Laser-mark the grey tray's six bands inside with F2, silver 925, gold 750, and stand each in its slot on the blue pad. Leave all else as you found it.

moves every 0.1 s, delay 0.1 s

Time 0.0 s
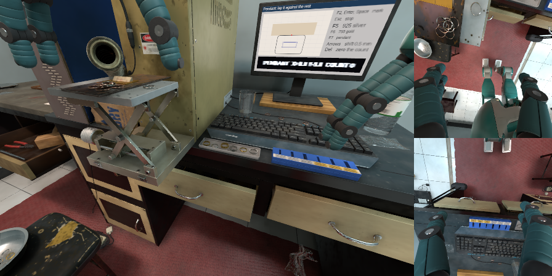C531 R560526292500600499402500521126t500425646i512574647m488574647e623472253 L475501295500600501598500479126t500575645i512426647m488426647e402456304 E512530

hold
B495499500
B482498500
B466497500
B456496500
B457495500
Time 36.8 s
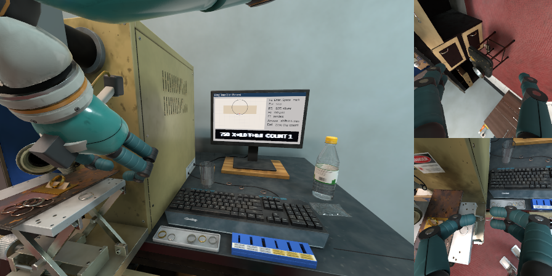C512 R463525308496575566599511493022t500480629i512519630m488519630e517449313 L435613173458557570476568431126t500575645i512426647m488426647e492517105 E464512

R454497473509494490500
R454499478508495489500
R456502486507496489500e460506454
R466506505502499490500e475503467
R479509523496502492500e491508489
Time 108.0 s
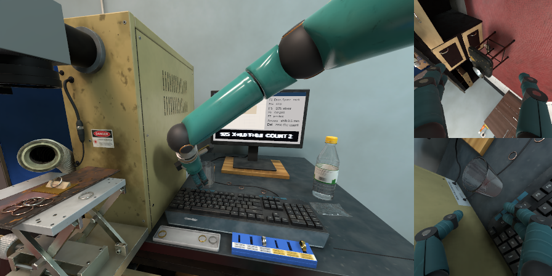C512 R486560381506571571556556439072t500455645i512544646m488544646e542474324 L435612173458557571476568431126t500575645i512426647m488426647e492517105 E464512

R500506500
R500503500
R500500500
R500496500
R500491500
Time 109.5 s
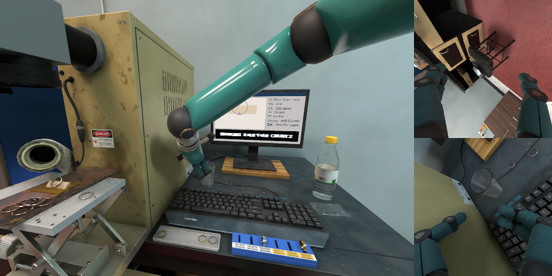C512 R488549375505572569561552441049t500465634i512531632m488532632e546467325 L435612173458557571476568431126t500575645i512426647m488426647e492517105 E464512

R514485451494487491500i500488500m500489500e518476498
R508485449495486490500t500503500i500489500m500489500
R501483449497486490500t500505500i500495500m500495500
R492482449498486491500t500508500i500497500m500496500
R485480451500486491500t500505500i500498500m500498500
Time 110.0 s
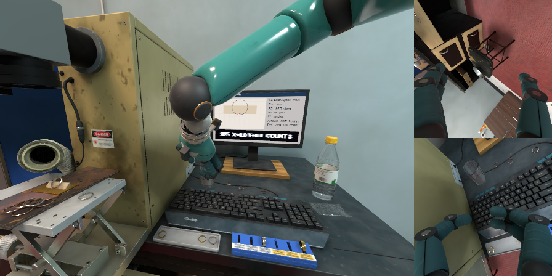C512 R492540347501577564582536456028t500474630i512519631m488519631e554455324 L435613173458557571476568431126t500575645i512426647m488426647e492517105 E464512

R478480454501486491500t500504500
R473480457502487492500t500504500i500499500
R469481459503488492500t500500499i500499500m500499500
R466483460504488492500t500502499i500498499m500497499e452487485
R463486462504489491500t500501500i500499500m500499500
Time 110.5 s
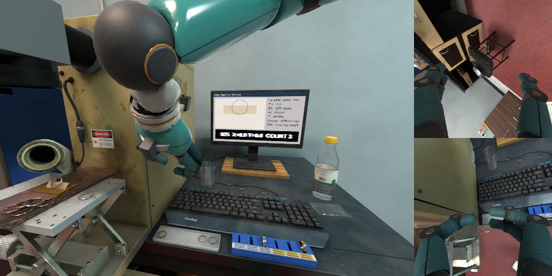C512 R478529323496574567595523480020t500480629i512517631m488517631e538448321 L435613173458557571476568431126t500575645i512426647m488426647e492517105 E464512

R460489464504491491500t500503499i500498499m500498499
R458492465505492490500t500502500i500501500m500501500
R456494466505493489500
R454496468505494489500t500500501
R454498471506494490500
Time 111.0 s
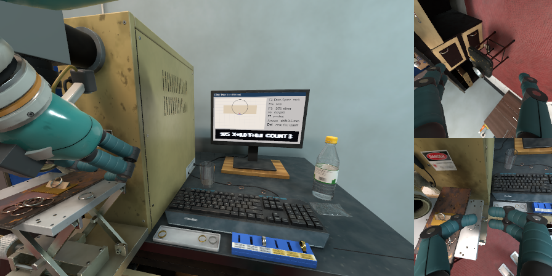C512 R456523304499569573600505497017t500482629i512516630m488516630e508446306 L435613173458557570476568431126t500575645i512426647m488426647e492517105 E464512

R454500475506495489500
R456502483504496489500
R466506503500499489500
R478510523496502491500
R490511530492502495500
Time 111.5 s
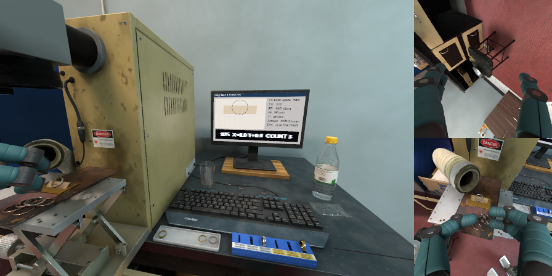C512 R435525299509564576599483502018t500482630i512517630m488517630e489454289 L436613175458557571476568431126t500575645i512426647m488426647e493518107 E464512

R498510526490501498500
R501509521490499499500
R502507516490497500500
R501504509494498501500
hold
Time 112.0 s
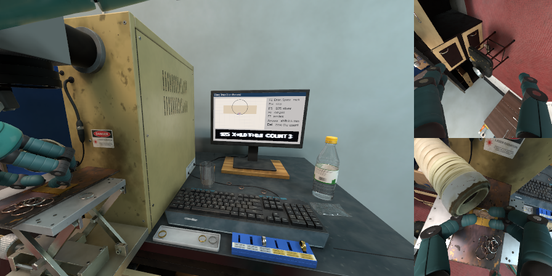C512 R433530308512575565598480506018t500482630i512517630m488517630e492458293 L435613173458557571476568431126t500575645i512426647m488426647e492517105 E464512

hold
hold
hold
hold
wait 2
R501499503
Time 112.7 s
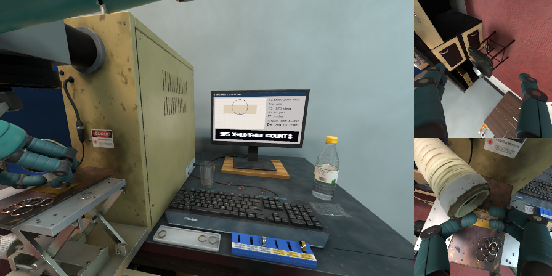C512 R433530309511576563598481506018t500482630i512517630m488517630e492458294 L435613173458557571476568431126t500575645i512426647m488426647e492517105 E464512

R501499505
R501501505
R500502504
R500501502
hold
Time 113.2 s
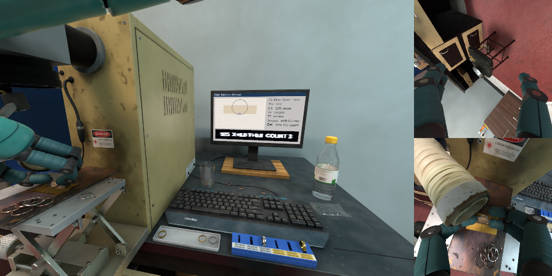C512 R433530311511576564598481506018t500482630i512517630m488517630e493458295 L435613173458557571476568431126t500575645i512426647m488426647e492517105 E464512

hold
Rt500506500i500495500m500495500
hold
hold
Rt500501499i500500499m500499499
Rt500502497i500500499m500497498
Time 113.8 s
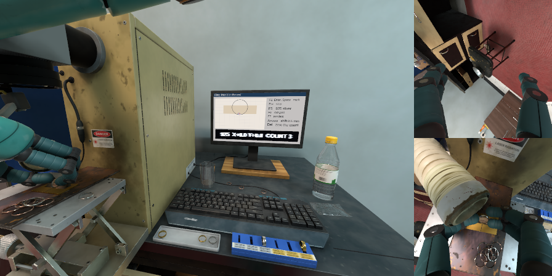C512 R433530311511576564598481506012t500485631i512513630m488515631e493458295 L435613173458557571476568431126t500575645i512426647m488426647e492517105 E464512

Rt500503497
R500499500t500504497i500498499m500496498
R500498498t500504498
R499496495501500500500i500499500
R499496489503500500500m500495498e494494491
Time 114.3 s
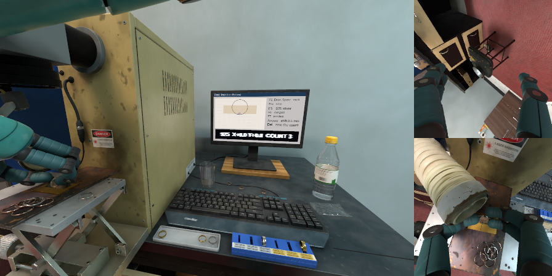C512 R433530310511576564598481506011t500485629i512511629m488515631e493458295 L435613173458557571476568431126t500575645i512426647m488426647e492517105 E464512

R498495484507500500500
R498494483513501500500
R501493479515501501500
R506490471511499504500
R509489470506498506500
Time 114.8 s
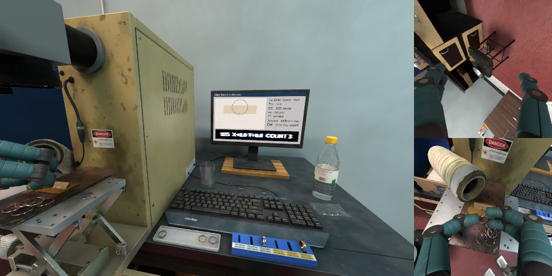C512 R433527302511565575598481502011t500486629i512511629m488515631e487456287 L435613173458557571476568431126t500575645i512426647m488426647e492517105 E464512

R509490475502497506500
R506494484500498504500
hold
R500500499
hold
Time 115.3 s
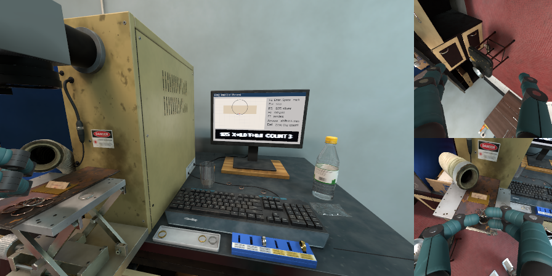C512 R436522291503561579599489505011t500486629i512511629m488515631e487451285 L435613173458557571476568431126t500575645i512426647m488426647e492517105 E464512

hold
R509501505498497503500
R520502512496494505500t500503499i500499500m500494497
R531502519495491508500
R538502524493488510500
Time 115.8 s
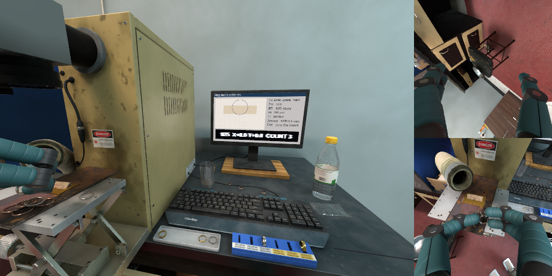C512 R442523295494564577599495512011t500486629i512511629m488515631e492449291 L435613173458557571476568431126t500575645i512426647m488426647e492517106 E464512

R541502527493486510500
R540502531493485509500
R538500536494484507500
R535499539496483505500
R530501539498483505500
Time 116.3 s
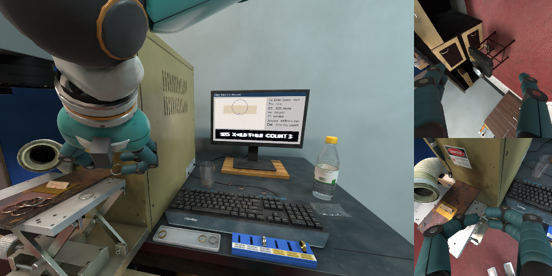C512 R460524310466569564593513535010t500485630i512511629m488515631e526442315 L435613173458557571476568431126t500575645i512426647m488426647e492517105 E464512

R527504538499482505500
R524509532502483507500
R521514525504484508500
R519519518505484509500
R518520513507485509500
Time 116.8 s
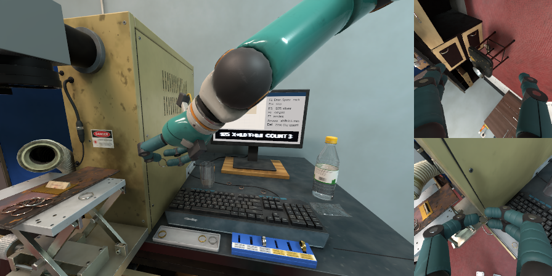C512 R474527328440563549574522563010t500485630i512511629m488515631e566447322 L435613173458557571476568431126t500575645i512426647m488426647e492517105 E464512

R521522507509485507500
R524522503510485505500
R528521500511485503500
R529520498512485501500
R531520495513485500500
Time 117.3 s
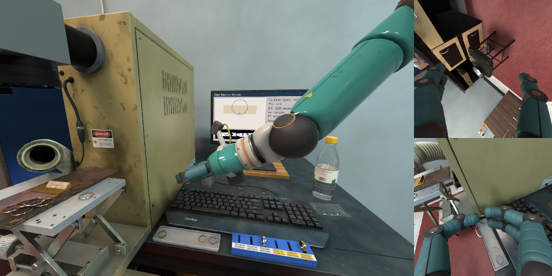C512 R488540331420548536548515586010t500485630i512511629m488515631e588461318 L435613173458557571476568431126t500575645i512426647m488426647e492517105 E464512

R531518493513486499500
R531517492513486498500
R532517492513486497500e515502490
R532517492513487497500
R531517492513487498500
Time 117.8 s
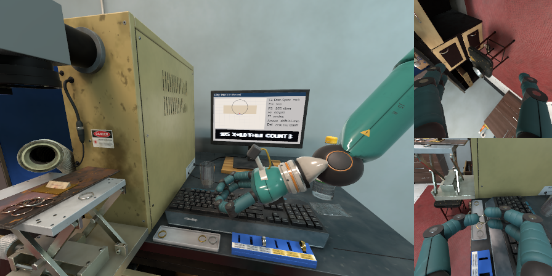C512 R505550327413543525524491597010t500485630i512511629m488515631e601465312 L435613173458557571476568431126t500575645i512426647m488426647e492517105 E464512

R531518492513487498500
R527519492511488498500
R517521494507492498500
R508523497504496499500
R502522499
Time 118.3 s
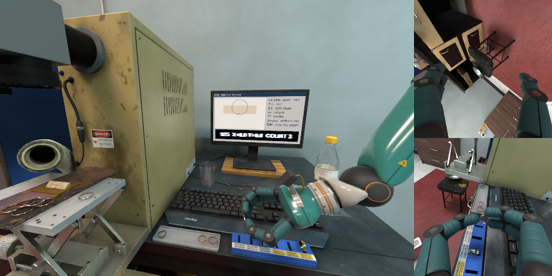C512 R518560323411542516504472596010t500485630i512511629m488515631e605468309 L435613173458557571476568431126t500575645i512426647m488426647e492517105 E464512

R500519500500499500500
R500511500
hold
hold
hold
hold
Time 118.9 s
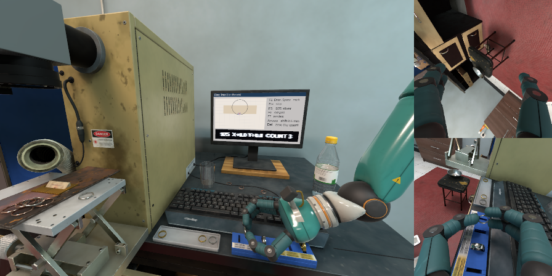C512 R519567322411542515503472596010t500485630i512511629m488515631e602474311 L435613173458557571476568431126t500575645i512426647m488426647e492517105 E464512

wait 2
R496502501501501498500
R493504502501503496500
R492504502501503496500
R493504502501502496500
R495504501501501497500
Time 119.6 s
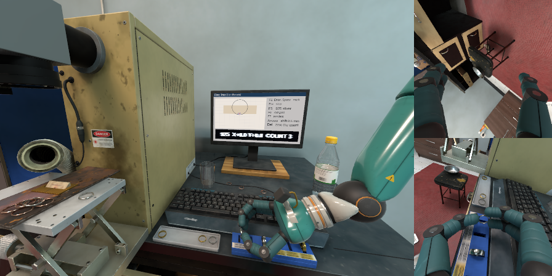C512 R517568323413545518505471595010t500485630i512511629m488515631e601475312 L435613173458557571476568431126t500575645i512426647m488426647e492517105 E464512

R496503500
R497503500
R498503501
hold
hold
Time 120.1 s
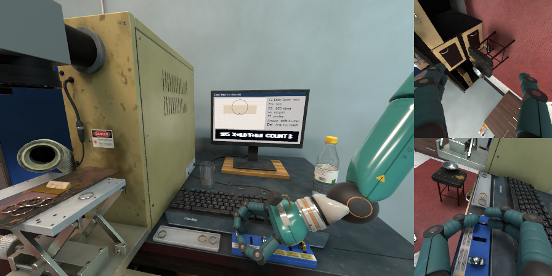C512 R514570324414548520505469595010t500485630i512511629m488515631e600476313 L435613173458557571476568431126t500575645i512426647m488426647e492517105 E464512

hold
hold
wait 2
R500501500m500493497
hold
R500502500
